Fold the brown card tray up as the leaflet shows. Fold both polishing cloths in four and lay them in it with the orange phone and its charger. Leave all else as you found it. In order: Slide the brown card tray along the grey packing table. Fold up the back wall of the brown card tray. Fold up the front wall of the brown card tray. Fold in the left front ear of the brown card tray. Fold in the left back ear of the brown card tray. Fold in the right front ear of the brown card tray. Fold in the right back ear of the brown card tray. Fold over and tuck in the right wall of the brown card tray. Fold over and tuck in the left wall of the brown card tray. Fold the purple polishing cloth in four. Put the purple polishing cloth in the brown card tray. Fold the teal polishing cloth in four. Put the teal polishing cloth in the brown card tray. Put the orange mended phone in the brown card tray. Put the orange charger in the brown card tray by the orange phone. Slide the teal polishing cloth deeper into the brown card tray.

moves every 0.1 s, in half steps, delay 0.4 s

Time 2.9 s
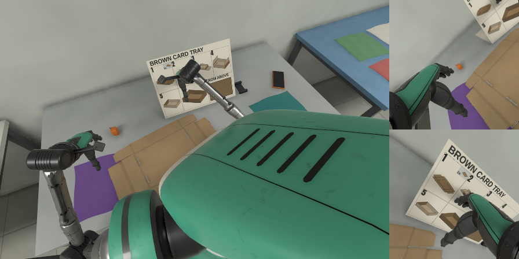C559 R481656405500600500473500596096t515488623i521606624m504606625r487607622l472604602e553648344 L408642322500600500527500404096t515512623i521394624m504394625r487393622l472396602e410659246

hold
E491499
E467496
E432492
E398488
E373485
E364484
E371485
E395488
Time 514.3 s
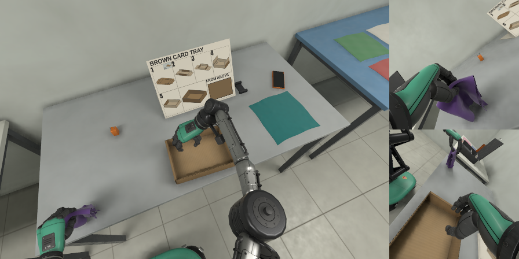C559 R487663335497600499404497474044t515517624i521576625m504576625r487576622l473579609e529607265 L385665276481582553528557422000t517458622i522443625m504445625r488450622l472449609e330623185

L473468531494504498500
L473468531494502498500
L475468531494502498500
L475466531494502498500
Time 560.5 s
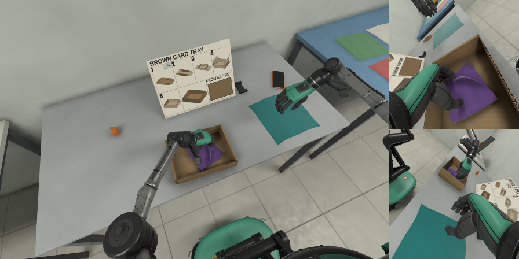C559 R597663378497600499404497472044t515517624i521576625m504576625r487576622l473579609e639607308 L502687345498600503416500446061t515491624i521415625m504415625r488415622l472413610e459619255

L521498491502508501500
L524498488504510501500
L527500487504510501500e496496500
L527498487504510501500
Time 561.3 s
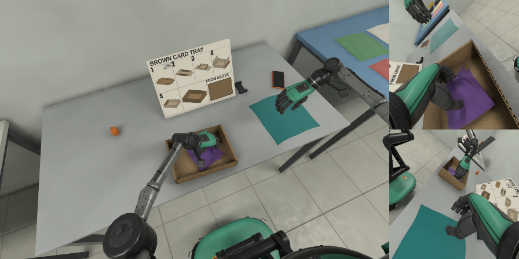C559 R597663377497600499404497472044t515517624i521576625m504576625r487576622l473579609e639607309 L508687342497600506412500453062t515492625i521415625m504415625r488414622l473416611e458619255

L521498491502508501500
L516498493502506501500
hold
hold
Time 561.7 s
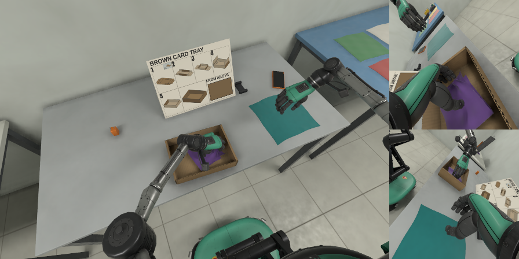C559 R597663378497600499404497472044t515517624i521576625m504576625r487576622l473579609e639607309 L513687340496600509409500460062t515492625i521415625m504415625r488414622l473416611e458619255

hold
L501484503498496499500t500499500i500501500r500502500l499497499
L503470503494492498500t500493500i500504500m500502500l499498499
L504460506494490498500t500498500i500502500l499495499
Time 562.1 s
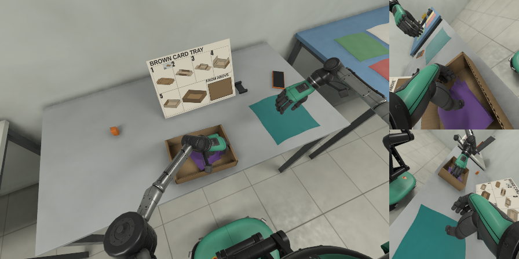C559 R597663378497600499404497472044t515517624i521576625m504576625r487576622l473579609e639607309 L516687339496599510407500463062t515492625i521415625m504415625r488414622l473416611e459619255

L505462504494490498500t500494500i500503500m500502500r500505500l499500498
L502474505497488497500t500499500i500502500m500502500r500502500l499497499
L500490504497484497500t500496500i500505500m500505500r500505500l500502499
L499498504499478497500t500496500i500505500r500504500l500503499
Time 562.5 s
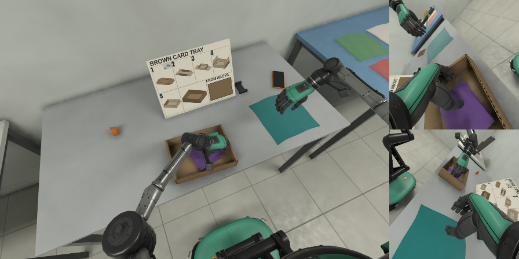C559 R597663378497600499404497472044t515517624i521576625m504576625r487576622l473579609e639607309 L516682339497600507409500459056t515488625i521417625m504416625r488416622l473417611e458617256

L499498504500476500500i500504500m500505500l500503499
L499498504500474500500t500496500m500501500l500504500e491488496
L500498504501472498500t500488498i500506499m500503500
L499496504501470498500t500498500i500502500m500501500
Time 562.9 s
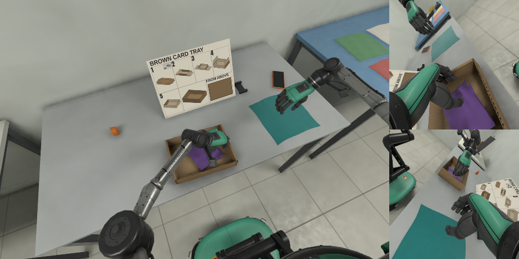C559 R597663378497600499404497472044t515517624i521576625m504576625r487576622l473579609e639607309 L517679340498600505414501449049t515485625i521422625m504420625r488421622l472417609e457616256

L499498504499470497500t500503500i500499500
L498496506499468497500
L498498506501464498500
L500498506501464498500
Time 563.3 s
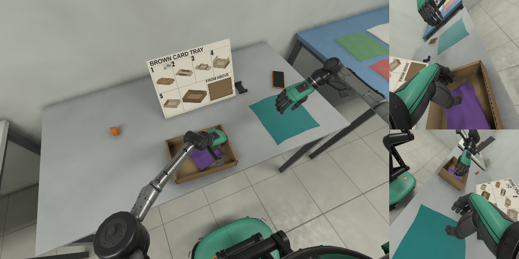C559 R597663377497600499404497472044t515517624i521576625m504576625r487576622l473579609e639607309 L517678341498600504426502433036t515476624i521427625m504423625r488423622l472421609e455614255

L500498506499462497500
L500498506499462497500
L500498506501462498500e506504502
L500496506501460498500
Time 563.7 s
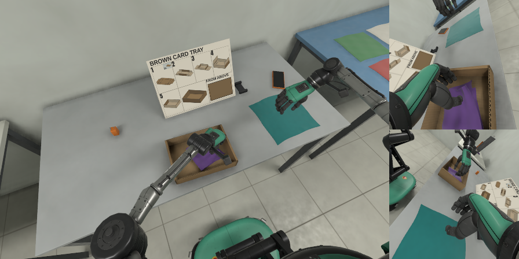C559 R597663377497600499404497472044t515517624i521576625m504576625r487576622l473579609e639607309 L516678343499600504446503416044t515482624i521424625m504423625r488423622l472421609e454614254

L497496507501460498500
L500498506499460497500
L500498506499460497500
L500496506501460498500
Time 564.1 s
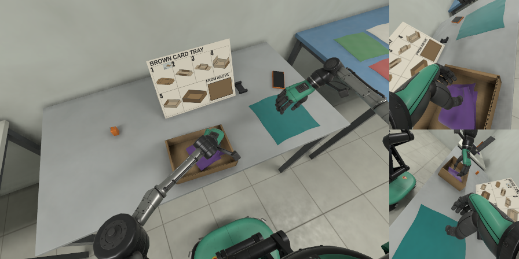C559 R597663378497600499404497472044t515517624i521576625m504576625r487576622l473579609e639607309 L516678344500600503468503405044t515482624i521424625m504423625r488423622l472421609e456615254

L498496506501462498500
L500496506501462498500
L497496507499462497500e519506516
L500498506498464499500e521504517
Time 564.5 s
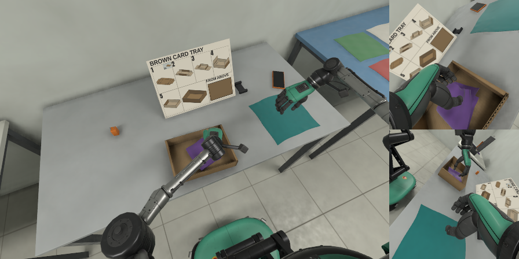C559 R597663378497600499404497472044t515517624i521576625m504576625r487576622l473579609e639607309 L516677345501600503496503400044t515482624i521424625m504423625r488423622l472421609e459619255

L498498506500464500500
L500496506501466498500
L499500504499468497500
L500498504499470497500
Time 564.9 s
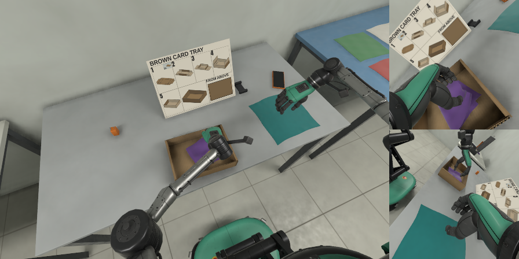C559 R597663377497600499404497472044t515517624i521576625m504576625r487576622l473579609e639607309 L515677347502600503523502403044t515482624i521424625m504423625r488423622l472421609e462621258

L500496506500472500500
L500496506500474500500
L499498504500476500500
L499498502500478500500
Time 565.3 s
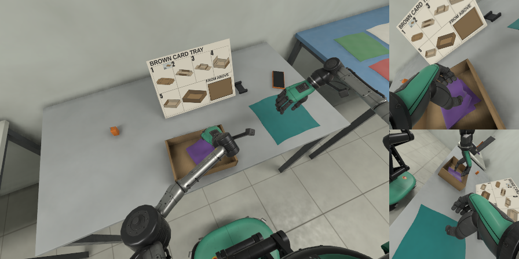C559 R597663377497600499404497472044t515517624i521576625m504576625r487576622l473579609e639607309 L515676348503600503545502411044t515482624i521424625m504423625r488423622l472421609e467622260

L499502502500480500500e515498510
L501516503
L499530502500496500500
L500540500
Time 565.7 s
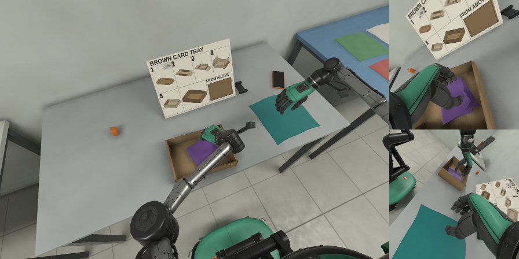C559 R597663378497600499404497472044t515517624i521576625m504576625r487576622l473579609e639607309 L515676349503600504560502420044t515482624i521424625m504423625r488423622l472421609e472623262

L501538498
L501524498
hold
hold
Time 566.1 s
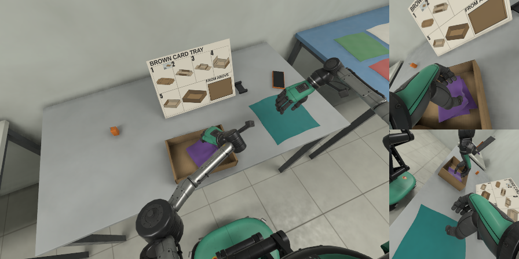C559 R597663378497600499404497472044t515517624i521576625m504576625r487576622l473579609e639607309 L515681349503600504564501423044t515482624i521424625m504423625r488423622l472421609e474624263

L501500498
hold
L500500500
L498502499
L498508499
L497514497
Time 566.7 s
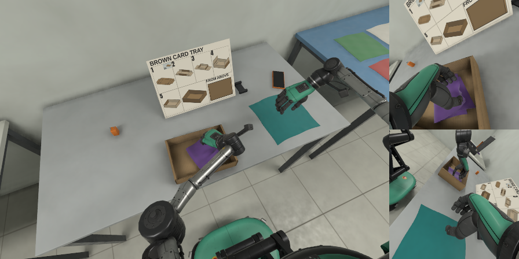C559 R597663378497600499404497472044t515517624i521576625m504576625r487576622l473579609e639607308 L515684349503600504564501423044t515482624i521424625m504423625r488423622l472421609e475626262

L495516496
L495514496t500504500i500496500m500496500r500496500l500496500
L498512499
L501512498
L503512499
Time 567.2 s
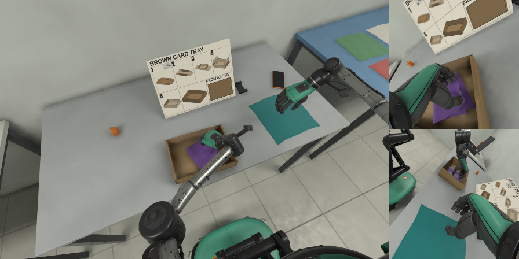C559 R597663378497600499404497472044t515517624i521576625m504576625r487576622l473579609e639607309 L515686349503600504564501423044t515482624i521424625m504423625r488423622l472421609e475627262

L501514496
L503516497
L501516496
L501512498
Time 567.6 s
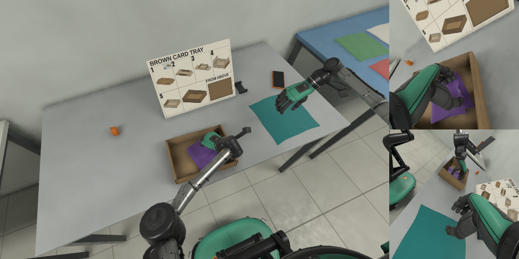C559 R597663378497600499404497472044t515517624i521576625m504576625r487576622l473579609e639607309 L514689348503600504564501423051t515486624i521420625m504420625r488419622l472417609e475628261

L501508498t500506500i500495500m500495500r500495500l500495500
L501508496t500508500i500494500m500493501r500494500l500494500
L501508496t500509500m500492501
L501508496t500508500m500493501
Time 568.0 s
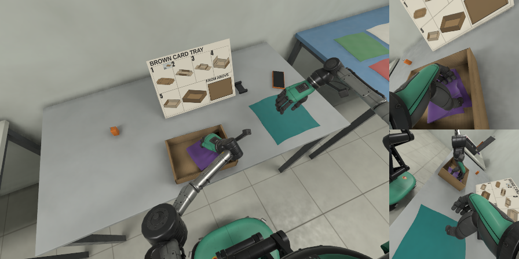C559 R597663377497600499404497472044t515517624i521576625m504576625r487576622l473579609e639607309 L515692348503600504564502423052t515486624i521420625m504419625r488419622l472417609e476629261

L501506496t500506500
L501506496t500505500m500494501
L500506496t500503500e497496501
L501506496t500501500m500495501
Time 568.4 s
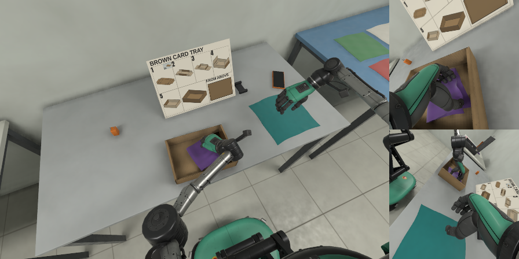C559 R597663377497600499404497472044t515517624i521576625m504576625r487576622l473579609e639607309 L515692347502600504564502423062t515492624i521414625m504416625r488414622l472411609e476629261

Lt500496500i500502500m500500501r500505500l500503500
Lt500489500i500505500m500503500r500507500l500506500
Lt501482499i500509500m500505500
Lt501484499i500508500m500506500r500504500l500504499
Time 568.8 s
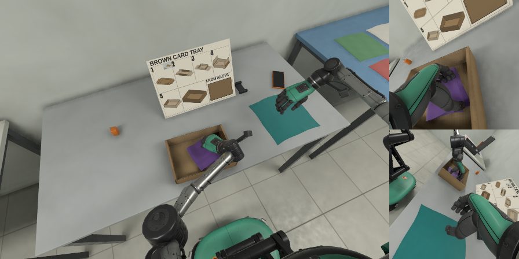C559 R597663377497600499404497472044t515517624i521576625m504576625r487576622l473579609e639607309 L516692347502600505564502423068t515496624i521414625m504413625r488413622l472411609e476628261

Lt500491499i500506499m500507500r500505500l500505500
Lt500498500i500504500m500508501r500508500l500507500
Li500503500m500508501r500508500l500507500
Lt500502501r500506500
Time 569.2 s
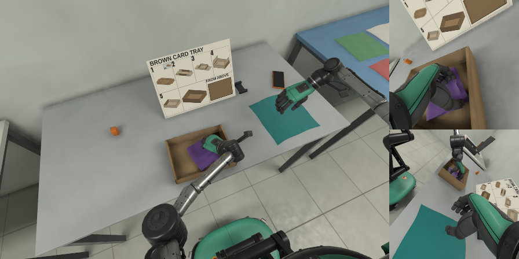C559 R597663377497600499404497472044t515517624i521576625m504576625r487576622l473579609e639607309 L516692347502600505564502423051t516484624i521420625m504414624r488419622l472417609e476628261

Lm500505500r500505500l500503500
Li500501500m500504500l500503500
Lm500504500r500503500
Li500501500l500502500
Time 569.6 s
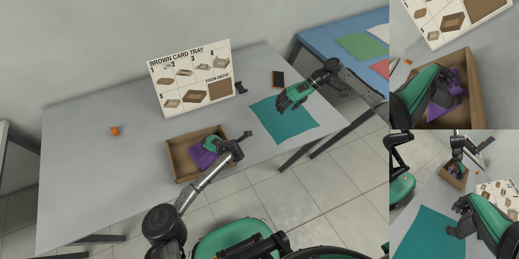C559 R597663377497600499404497472044t515517624i521576625m504576625r487576622l473579609e639607309 L516692347502600505564502423041t516479624i521426625m504421625r488426622l472425609e476628261

hold
L502506494t499503500i500497501m500499501r500497500l500497501
L503506493t499511500i500489501m500491501r500487500l500487501
L506506491t499517500i500482500m500485501r500483500l500479499
L505506493t500515500i500484500m500485501r500484500l501484498
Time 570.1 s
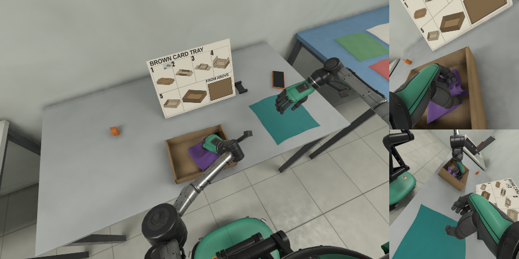C559 R597663377497600499404497472044t515517624i521576625m504576625r487576622l473579609e639607309 L516692347502600505564502423040t516481625i521427625m504424625r488430622l472429609e476628261

L502506494i500491499m500486500r500483499
L502506494m500488500r500487498l500496499
Lm500490500r500495499
Lr500501500
